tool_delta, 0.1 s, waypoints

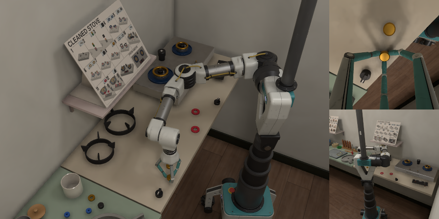R 21 1416 971, 0 100 0, 95 0 -33, 27, tips 0 -19 198, 18 11 199, -17 10 199. Base. Camera 1434, 0 70 71, 100 0 0

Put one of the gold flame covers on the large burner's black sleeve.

R530506465501500500486t500508497i487492496m513492496 B500500500
